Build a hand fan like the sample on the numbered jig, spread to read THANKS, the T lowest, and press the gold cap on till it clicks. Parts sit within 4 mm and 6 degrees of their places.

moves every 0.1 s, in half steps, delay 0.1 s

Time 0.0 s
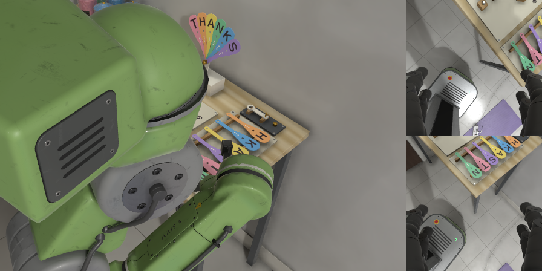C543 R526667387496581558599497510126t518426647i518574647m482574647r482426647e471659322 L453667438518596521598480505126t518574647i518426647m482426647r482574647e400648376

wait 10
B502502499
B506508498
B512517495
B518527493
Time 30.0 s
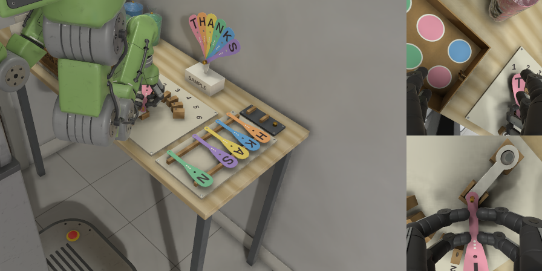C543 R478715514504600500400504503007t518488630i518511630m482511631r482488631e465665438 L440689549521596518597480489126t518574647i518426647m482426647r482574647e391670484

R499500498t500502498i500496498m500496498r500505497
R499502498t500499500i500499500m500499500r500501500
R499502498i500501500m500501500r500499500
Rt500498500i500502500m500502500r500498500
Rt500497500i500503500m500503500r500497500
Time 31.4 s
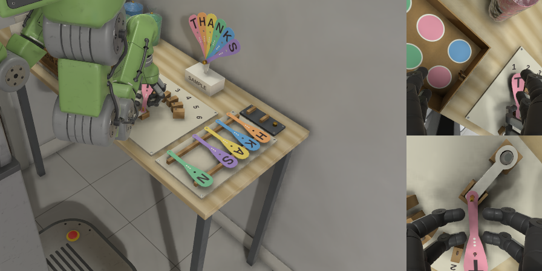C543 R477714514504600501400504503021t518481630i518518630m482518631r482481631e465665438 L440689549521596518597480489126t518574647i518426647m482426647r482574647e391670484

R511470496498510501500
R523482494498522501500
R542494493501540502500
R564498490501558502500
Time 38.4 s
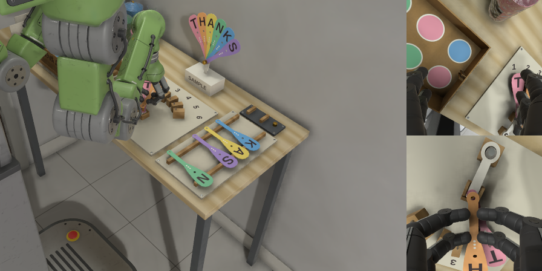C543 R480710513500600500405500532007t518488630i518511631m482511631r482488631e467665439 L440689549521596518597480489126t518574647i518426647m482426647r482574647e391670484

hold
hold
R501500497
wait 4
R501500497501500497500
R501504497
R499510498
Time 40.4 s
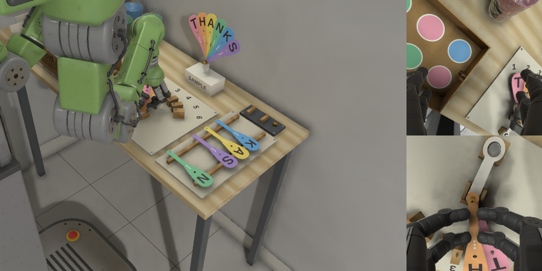C543 R480714513501600500405501532007t518488631i518511631m482511631r482488631e466667439 L440689549521596518597480490126t518574647i518426647m482426647r482574647e391670484

Rt500498500i500502500m500502500r500498500
Rt500497500i500503500m500503500r500497500
Rt500494500i500507500m500507500r500494500
hold
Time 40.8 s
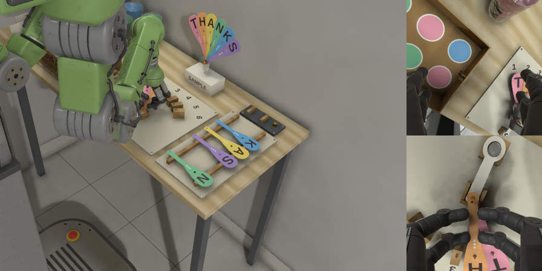C543 R480715513501600501405501532010t518486630i518512631m482512631r482486631e466667439 L440689549521596518597480490126t518574647i518426647m482426647r482574647e391670484

Rt500497500
hold
hold
R499498498r500500499
R499492498
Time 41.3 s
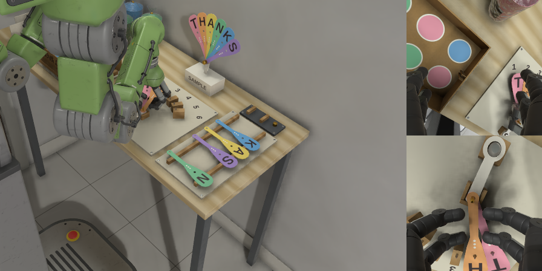C543 R480715513501600501405501532021t518481630i518518631m482518631r482482631e466667439 L440689549521596518597480490126t518574647i518426647m482426647r482574647e391670484

R499482498
R501474497
R503468497500502500500
R512474492500512500500
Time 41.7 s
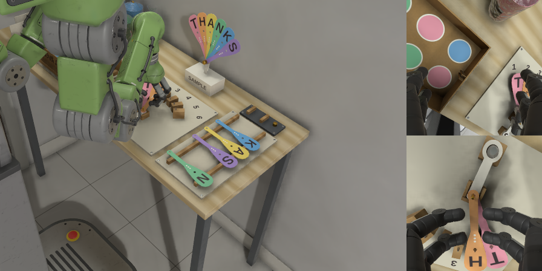C543 R480711513501600501405501532021t518481630i518518631m482518631r482482630e467666439 L440689549521596518597480490126t518574647i518426647m482426647r482574647e391670484

R522484486500526500500
R540494475498546501500
R558498467498564501500
R571500460500578500500
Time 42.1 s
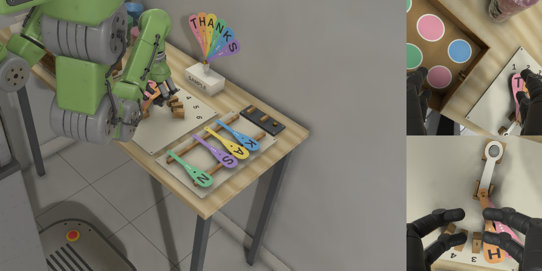C543 R487708510501600500416501554021t518481630i518518631m482518631r482482630e468665438 L440689549521596518597480490126t518574647i518426647m482426647r482574647e391670484

R576500458500584500500
R578498455500586500500
R579498455500588500500
R580498457499588498500
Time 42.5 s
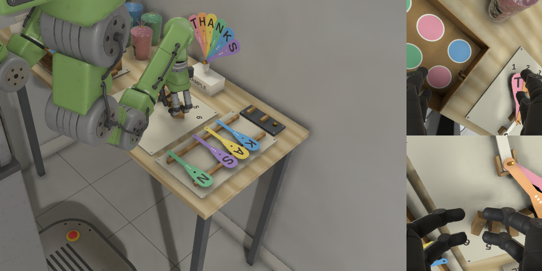C543 R502708501500600500461500592021t518481630i518518631m482518631r482482630e471667435 L440689549521596518597480489126t518574647i518426647m482426647r482574647e391670484

R578500457499588498500
R578500457500586500500
R578498455500586500500
R573498459499582498500
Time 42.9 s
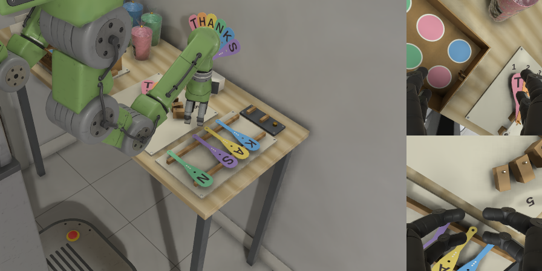C543 R519708492499600500523500597021t518481630i518518631m482518631r482482630e475669433 L440689549521596518597480489126t518574647i518426647m482426647r482574647e391670484

R565502462499574498500
R549510472499556498500
R532520482499536498500
R514522491499518498500
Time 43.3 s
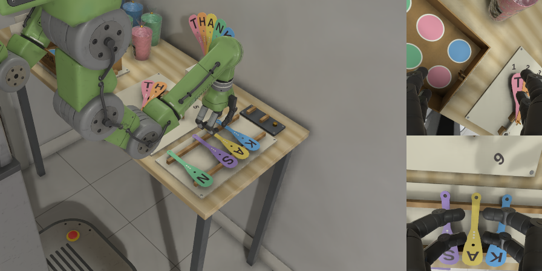C543 R531710485500600500565500576021t518481630i518518631m482518631r482482630e480670433 L440689549521596518597480489126t518574647i518426647m482426647r482574647e391670484

R504520494
R499512498
R499504498500500500500
hold
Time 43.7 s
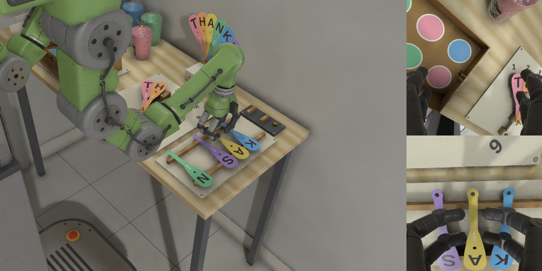C543 R533713485500600500569500572021t518481630i518518631m482518631r482482630e480672433 L440689549521596518597480489126t518574647i518426647m482426647r482574647e391670484

hold
R497506499
R496512499
R497516499
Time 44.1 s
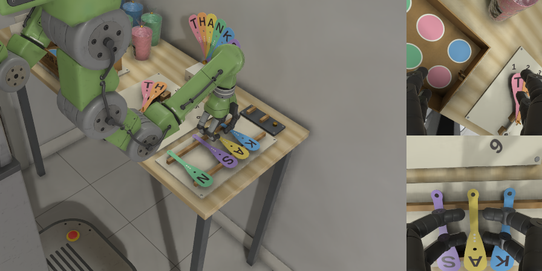C543 R533714485500600500569500572021t518481630i518518631m482518631r482482630e480672433 L440689549521596518597480489126t518574647i518426647m482426647r482574647e391670484

R498516501t500503500i500497500m500497500r500502500
R500512500t500505500i500495500m500495500r500505500
Ri500495500m500495500
R499502496t500504500i500495500m500494499r500505500
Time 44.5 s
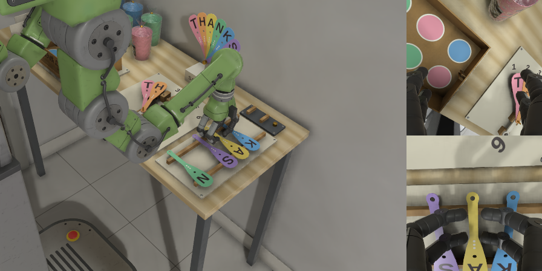C543 R533717485500600500569500572015t518485630i518515630m482515631r482484630e479673433 L440689549521596518597480489126t518574647i518426647m482426647r482574647e391670484

Ri500495500m500494499r500505500
Rt500503500r500505500
Rt500503500i500496500m500495500r500505500
Rt500499500i500499500m500499499r500501499
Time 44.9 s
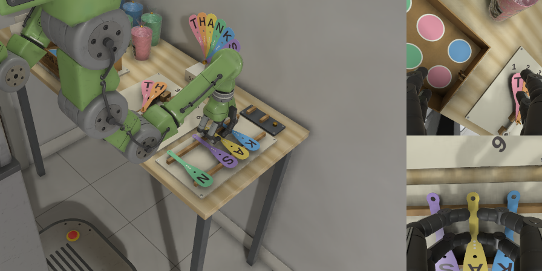C543 R533717485500600500569500572007t518488630i518511630m482511631r482488631e479673432 L440689549521596518597480489126t518574647i518426647m482426647r482574647e391670484

Rt500501499i500496498m500496498r500504498
Rt500503497i500493496m500493495r500507495
Rt500504497i500492496m500491495r500509495
R497500499
R497490499
R497478499
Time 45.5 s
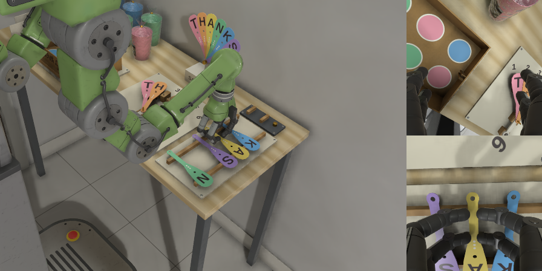C543 R532717485500600500569500572007t518488630i518511630m482511631r482488631e479673432 L440689549521596518597480489126t518574647i518426647m482426647r482574647e391670484

R494466502502494499500
R484460508502484499500
R461466520500462500500
R437478533498440501500
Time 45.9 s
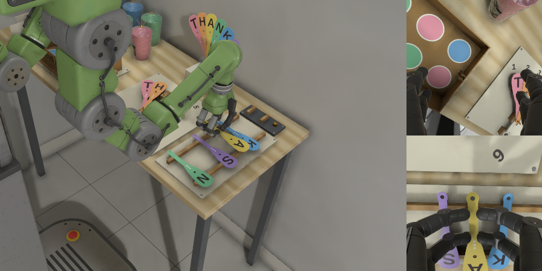C543 R530710486500600501563499577007t518488630i518511630m482511631r482488631e479672433 L440689549521596518597480489126t518574647i518426647m482426647r482574647e391670484

R417490542498420501500
R409496547500410500500
R404500551500406500500
R404500551501406502500
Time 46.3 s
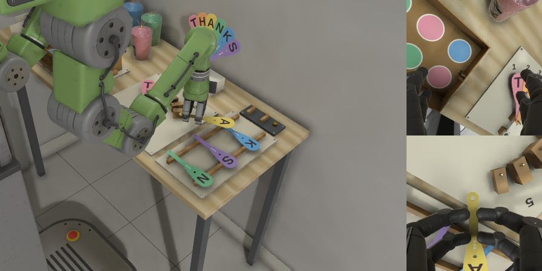C543 R513708495501600500510500599007t518488630i518511630m482511631r482488631e474670433 L440689549521596518597480490126t518574647i518426647m482426647r482574647e391670484

R405500549501406502500
R407498548501406502500
R410500547501412502500
R417500542501420502500
